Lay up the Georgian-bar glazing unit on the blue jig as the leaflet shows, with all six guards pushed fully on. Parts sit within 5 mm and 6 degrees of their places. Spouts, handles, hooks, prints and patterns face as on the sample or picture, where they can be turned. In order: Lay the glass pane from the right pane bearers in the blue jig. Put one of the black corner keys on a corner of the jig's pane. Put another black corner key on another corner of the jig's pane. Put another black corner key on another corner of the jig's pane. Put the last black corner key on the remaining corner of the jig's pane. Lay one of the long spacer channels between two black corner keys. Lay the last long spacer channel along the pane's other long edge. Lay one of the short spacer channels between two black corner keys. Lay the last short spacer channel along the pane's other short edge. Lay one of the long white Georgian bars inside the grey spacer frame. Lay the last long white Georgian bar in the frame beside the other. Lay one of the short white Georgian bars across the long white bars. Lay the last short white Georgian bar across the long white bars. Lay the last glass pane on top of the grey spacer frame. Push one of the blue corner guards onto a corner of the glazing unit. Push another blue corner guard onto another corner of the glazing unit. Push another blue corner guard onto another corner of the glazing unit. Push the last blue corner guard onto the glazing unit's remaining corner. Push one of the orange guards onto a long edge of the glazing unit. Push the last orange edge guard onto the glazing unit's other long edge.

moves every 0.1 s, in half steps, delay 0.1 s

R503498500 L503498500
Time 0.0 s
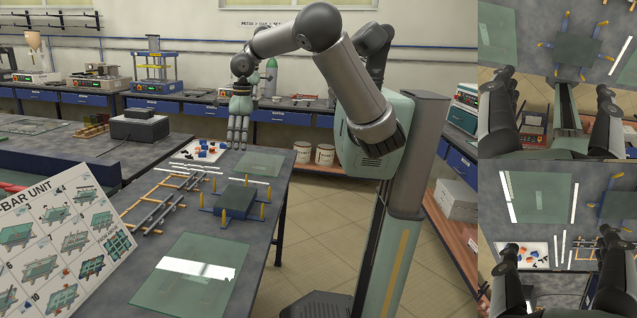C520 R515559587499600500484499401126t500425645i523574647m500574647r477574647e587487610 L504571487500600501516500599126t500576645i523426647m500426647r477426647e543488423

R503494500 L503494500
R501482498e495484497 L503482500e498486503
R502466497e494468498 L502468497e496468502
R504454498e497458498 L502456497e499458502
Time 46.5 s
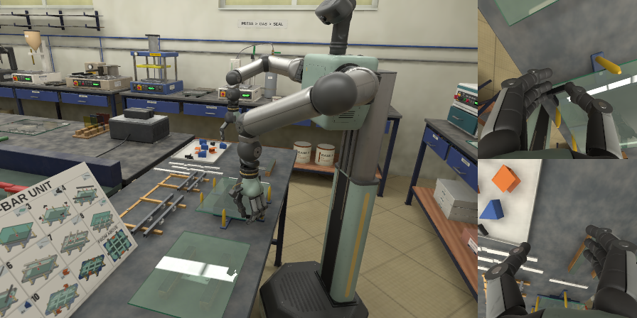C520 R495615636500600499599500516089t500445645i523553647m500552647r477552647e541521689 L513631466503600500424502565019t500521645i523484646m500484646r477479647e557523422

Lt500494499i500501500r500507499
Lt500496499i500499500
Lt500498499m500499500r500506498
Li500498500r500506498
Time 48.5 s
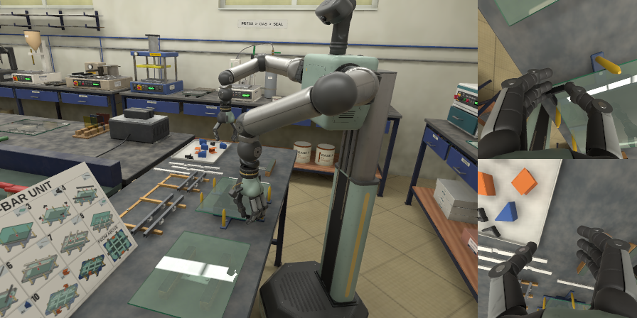C520 R481616637501600499599499517062t500458645i523536647m500537647r477537647e530520682 L513630466502600500424502565020t500521645i523483646m500484646r477476648e557523422

R423516505t500508500i500488500m500488500r500488500 L503488500m500492500r500497499
R426520504500498500500t500510500i500488500m500488500r500488500e449500451 L503480500500498500500t500504500i500495501m500494501r500500499
R426522504t500512500i500488500m500488500r500488500e448500446 L505474496500494500500r500502500
R426524504t500512500i500494500m500494500r500494500 L509466491500482500500r500502500
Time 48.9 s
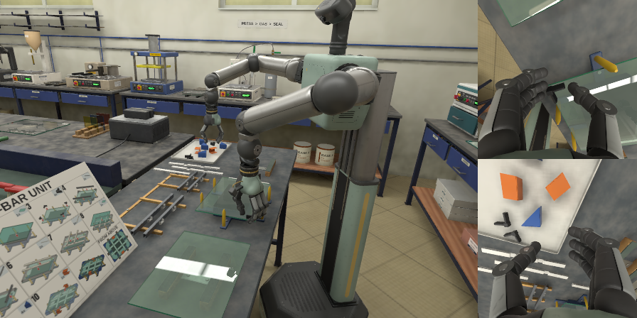C520 R466620637503600499598497518043t500465645i523524647m500525647r477525647e522520675 L513628465502600500424502565034t500527645i523476646m500476646r477472647e557522422

R429528504502498501500t500513500i500495500m500494500r500494500 L512460484499468502500t500498500i500502500m500502500r500502500
R432530503t500507499i500498499m500498499r500498499 L517458473499448502500t500495500i500505500m500505500r500505500
R433534504500498500500t500508497i500494498m500493498r500493498 L521460466499432502500t500495500i500505500r500505500
R439534503t500502500i500499500m500498500r500499500 L525466461499422502500t500495500i500505500m500505500r500505500
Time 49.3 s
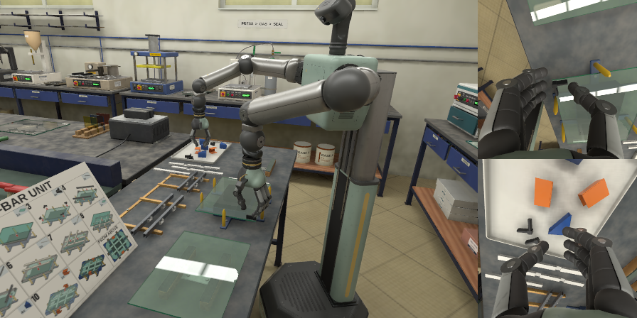C520 R450626638503600499598497519022t500478645i523516647m500518647r477517647e511523662 L515620462502600500411502545032t500526645i523477647m500477647r477475647e564520418

R450530501t500504500m500499500 L525476461499422502500t500498500i500501500m500501500r500502500e543498484
R464526502t500507498i500498499m500497499r500497499 L523482465499428502500t500496499i500502499m500502499r500502499
R480520503502498501500t500499500i500501500m500501500r500501500 L519490469499440502500t500498500i500501500m500501500r500502500
R493512503t500500501 L514496480497458500500i500501500r500501500
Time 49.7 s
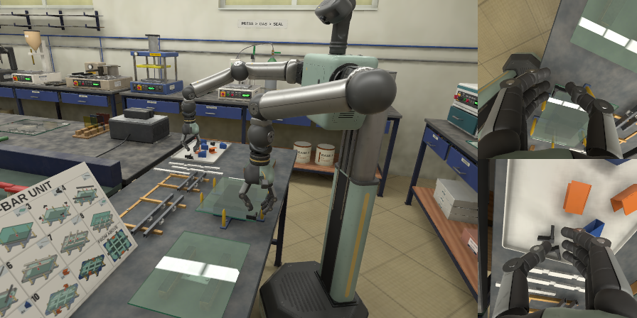C520 R438633638504600499598496520014t500482644i523514646m500514646r477514646e504530648 L519615454500600500401500489024t500522645i523481647m500481646r477479646e575520414

R499504502t500503500i500498500m500498500r500499500 L510498490498474499500t500496499i500503500m500502500r500502500
Rt500511496i500494498m500494498r500495498 L504498498500490500500t500499500i500501500m500501500
Rt500500501i500501500m500501500r500501500 Lt500498500i500501500r500501500
Ri500503501 Lt500501500i500499500
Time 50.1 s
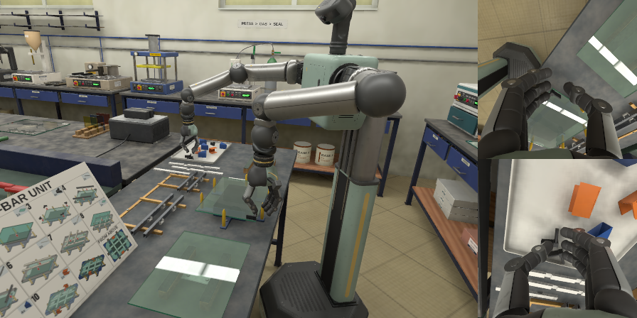C520 R437635639504600500598496521006t500488643i523511645m500511645r477512645e503532645 L521614451500600500405500468019t500519644i523483646m500482646r477481646e578521413

hold
L503498500500500500500
hold
R503500502
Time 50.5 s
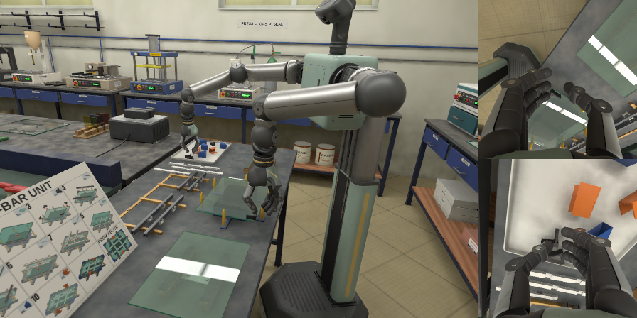C520 R437635639504600500598496521014t500483645i523515646m500515646r477515646e503532645 L521614451500600500405500468020t500520644i523482646m500482646r477481646e579521413

hold
R504498501
hold
hold
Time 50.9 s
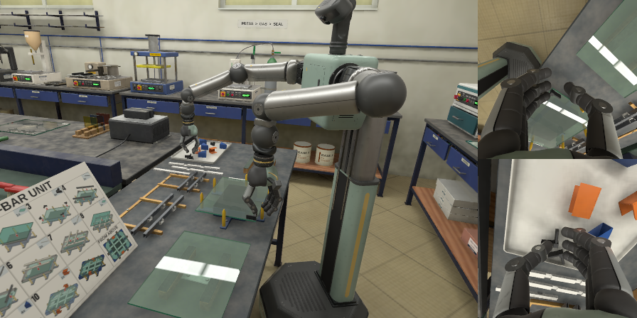C520 R437635639504600500598496521014t500483645i523515646m500515646r477515646e503532645 L521614451500600500405500468020t500520644i523482646m500482646r477481646e579521413

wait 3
R503500502
hold
R503502502500502500500
R502504504
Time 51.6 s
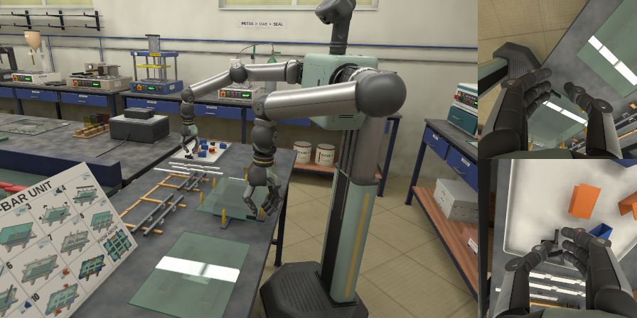C520 R437636639504600500598496520014t500483645i523515646m500515646r477515646e503532645 L521614451500600500405500468020t500520644i523482646m500482646r477481646e579521413

R502508504
R503512502499500502500
R503516502
R503518502
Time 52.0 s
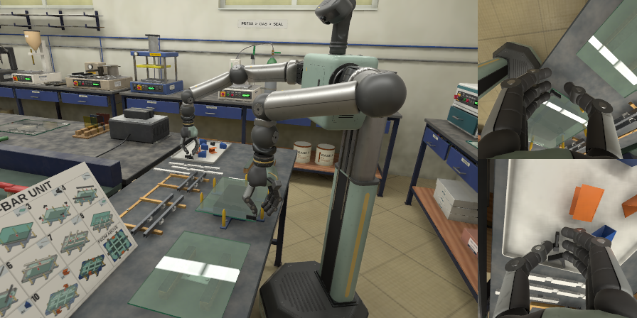C520 R437638640503600499598497520014t500483645i523515646m500515646r477515646e503534645 L521614451500600500405500468020t500520644i523482646m500482646r477481646e578521413

R503514500
R503508500t500502499i500499500m500499500r500499500
Rt500506499i500495500m500496500r500496500
Rt500505500
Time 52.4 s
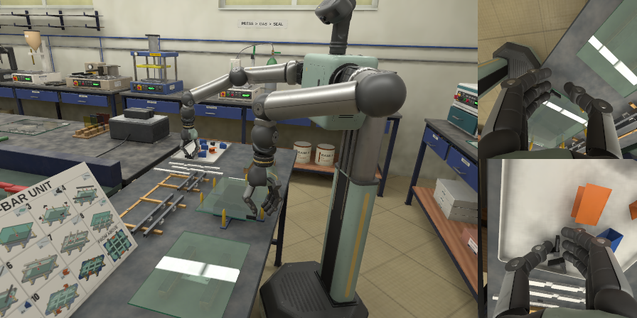C520 R437641640503600499598497520012t500485645i523514647m500514646r477514646e503536644 L521614451500600500405500468020t500520644i523482646m500482646r477481646e579521413

R504498501t500504500i500495500m500496500r500496500
Rt500504500i500495500m500496500r500496500
Rt500505500i500495500m500496500r500496500
Rt500499500i500495500m500501500r500496500
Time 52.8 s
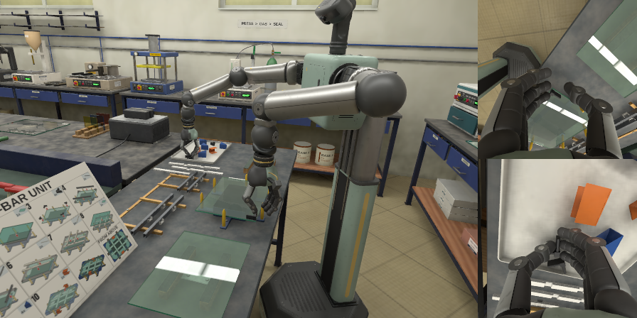C520 R437641640503600499598497520004t500489645i523508647m500511647r477510646e503536644 L521614451500600500405500468020t500520644i523482646m500482646r477481646e579521413

Rt500499500m500501500r500496500
Rt500503498i500499499m500497499r500500499
Rt500507497i500499499m500495499r500499499
Rm500496499r500500499
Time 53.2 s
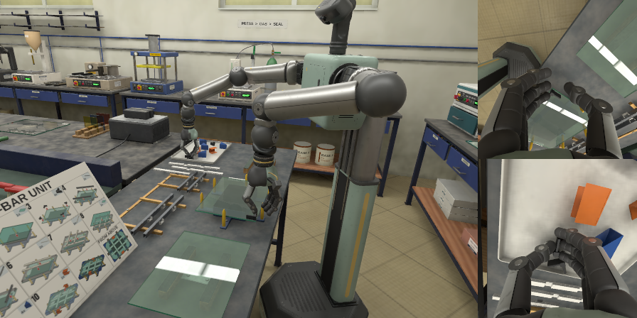C520 R437641640503600499598497520004t500489644i523505646m500511647r477508646e503536644 L521614451500600500405500468020t500520644i523482646m500482646r477481646e579521413

R504494501r500499500
R506490499t500504499
R510480492500498500500
R519472484500494500500m500495498r500498499
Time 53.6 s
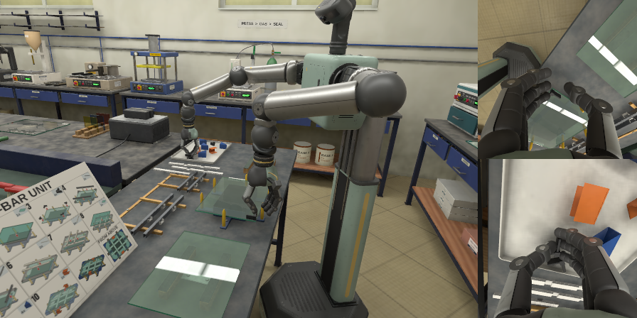C520 R437639639503600499598497520003t500490644i523505646m500511647r477508646e503534645 L521614451500600500405500468020t500520644i523482646m500482646r477481646e579521413

R536464467500488500500
R554462448500480500500
R568464431501474498500
R579470416501470498500
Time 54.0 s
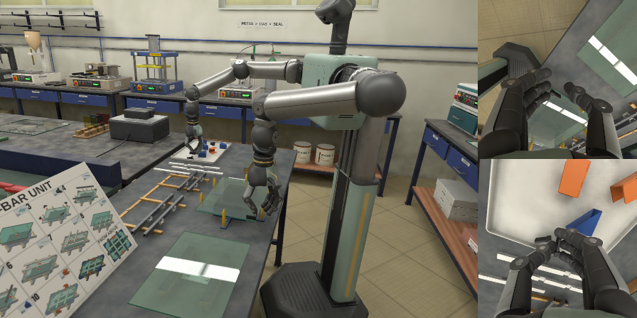C520 R446632630503600500595497531003t500490645i523505646m500511647r477508646e506528653 L521614451500600500405500468020t500520644i523482646m500482646r477481646e579521413

R586478409501468498500 L502500501
R586482409500468500500
R586484409501468498500e494486488
R588486410501468498500e486484471
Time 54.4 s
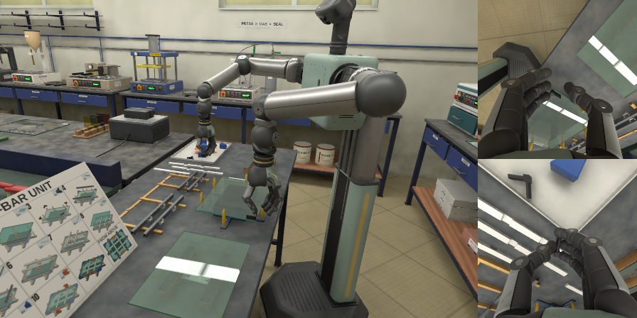C520 R464628611502600502585497553003t500490645i523505646m500511647r477508646e508523657 L521615451500600500405500468020t500520644i523482646m500482646r477481646e578521413

R587484407501468498500
R586484409500468497500
R587484407500466497500
R589484409502466497500
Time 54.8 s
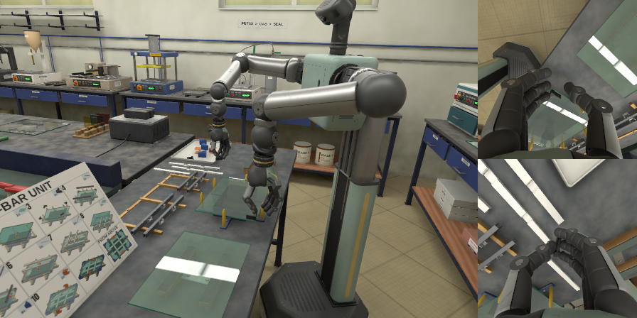C520 R483624591502600504569495572003t500490645i523505646m500511647r477508646e505520650 L521615451500600500405500468020t500520644i523482646m500482646r477481646e578521413

R588484410501468498500
R585484411501468498500e476478412
R586484409501468496500e480466393
R586486409502468497500e484476391
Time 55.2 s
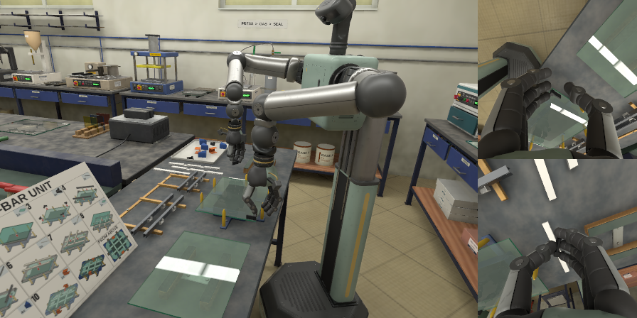C520 R504621568502600507547493588003t500490645i523505646m500511647r477508646e499515628 L521615451500600500405500468020t500520644i523482646m500482646r477481646e578521413

R587494412501468498500e491496391
R585500413500468497500
R582508416501470496500
R578518420502472497500
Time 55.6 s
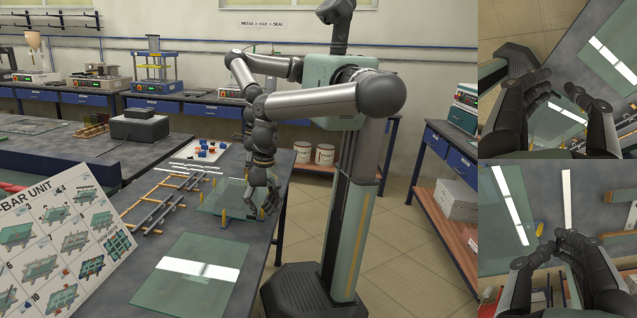C520 R522621548502600509524491597003t500490645i523505646m500511647r477508646e498516603 L521615451500600500405500468020t500520644i523482646m500482646r477481646e578521413

R563522435501476498500
R544520455498482499500
R527516475498490499500
R513510492
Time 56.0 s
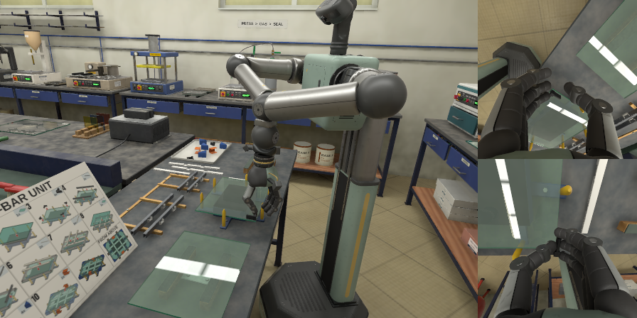C520 R532625537502599510511490599003t500490645i523505646m500511647r477508646e501520589 L521615450500600500405500468020t500520644i523482646m500482646r477481646e578521413

hold
hold
hold
R502498501500498500500
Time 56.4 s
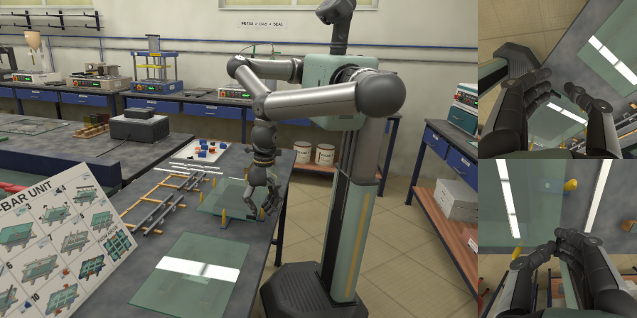C520 R533626537502599510510490599003t500490645i523505646m500511647r477508646e501521587 L521615451500600500405500468020t500520644i523482646m500482646r477481646e578521413

hold
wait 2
Rm500494498r500499500
R500500503
R499500504
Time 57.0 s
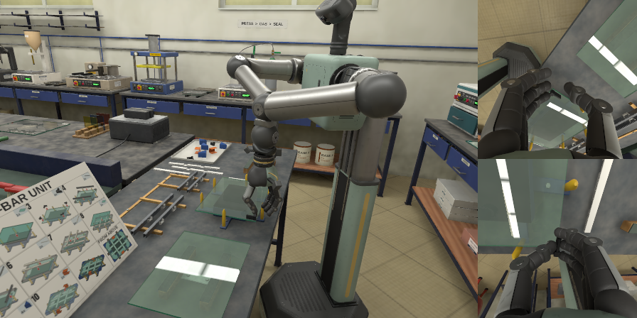C520 R533626537502599510510490599003t500490645i523505646m500511647r477508646e501521587 L521615451500600500405500468020t500520644i523482646m500482646r477481646e578521413

hold
hold
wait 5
R504500501
R506502499500498500500
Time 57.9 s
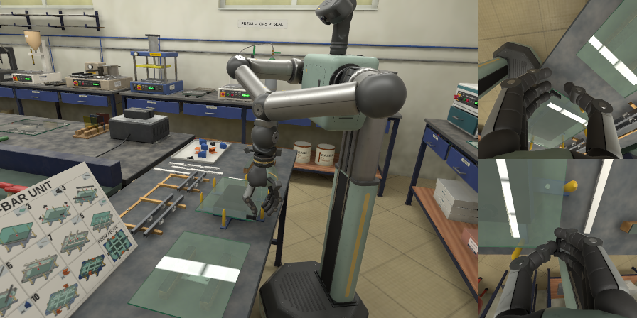C520 R533627537502599510510490599003t500490645i523505646m500511647r477508646e501521587 L521615451500600500405500468020t500520644i523482646m500482646r477481646e578521413

R504504498500496500500
R503506500
R504508501501498498500
R504510501
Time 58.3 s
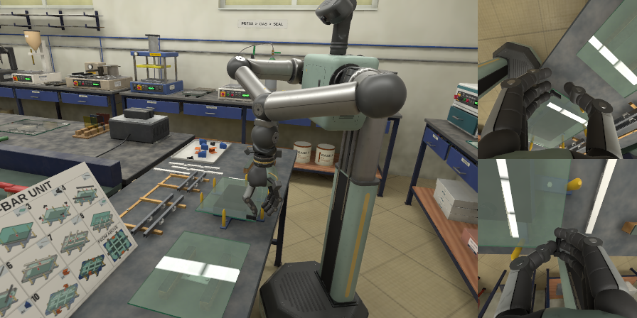C520 R534628536503599511507489599003t500490645i523505646m500511647r477508646e502522586 L521615451500600500405500468020t500520644i523482646m500482646r477481646e578521413

R502512501
R500510503
hold
R503502502
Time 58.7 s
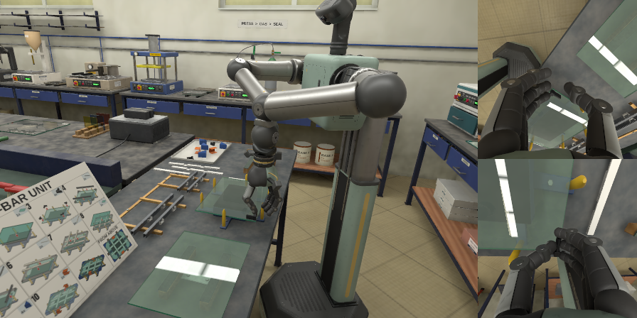C520 R534630536503599511507489599003t500490645i523505646m500511647r477508646e502524585 L521615451500600500405500468020t500520644i523482646m500482646r477481646e578521413

hold
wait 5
Rt500502500m500497499r500499500
Rt500501500m500499500r500499500
Rt500499500i500501500m500501500r500501500
